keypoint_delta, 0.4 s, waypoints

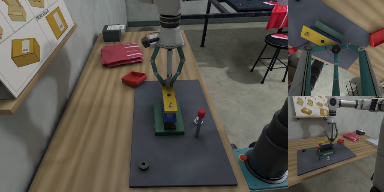R 67 402 552, 0 100 0, 2 0 100, 25, tips 0 -19 198, 16 9 199, -17 10 199. Camera 542, -2 64 77, 100 4 0

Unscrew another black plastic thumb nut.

R501500500530499532472500467t500510497i486493495m515492494
